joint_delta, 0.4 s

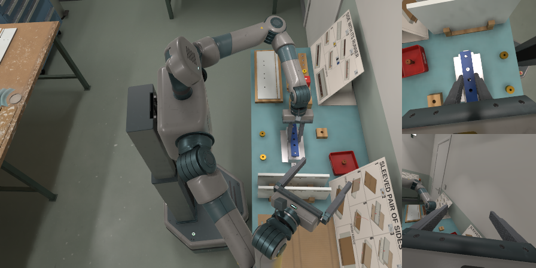R joints 34 49 42 134 -77 89 -2, 446 -365 1416, 73 67 -12, 68 -71 18, 128. L joints 81 29 -101 112 -99 63 -15, 509 20 930, -4 -27 -96, -99 15 0, 34. Torso joints 806. Base. Camera 172 -716 2300, -6 52 -85, 99 -8 -12

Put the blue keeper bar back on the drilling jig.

L496498499497496498501467 B500500500
